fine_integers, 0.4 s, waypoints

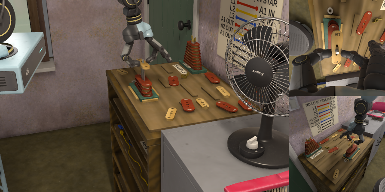R 530 353 144, 18 5 -98, 96 22 19, 23, tips 0 -26 158, 30 101 173, 0 21 160, -30 100 174. Camera 443 -1026 642, 6 90 -42, 100 -7 -1
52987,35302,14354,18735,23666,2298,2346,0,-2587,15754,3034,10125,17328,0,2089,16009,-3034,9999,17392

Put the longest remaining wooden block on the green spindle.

52960,35315,13522,18729,23678,2302,901,0,-2358,15678,3034,10088,17348,0,1672,15805,-3034,10017,17390
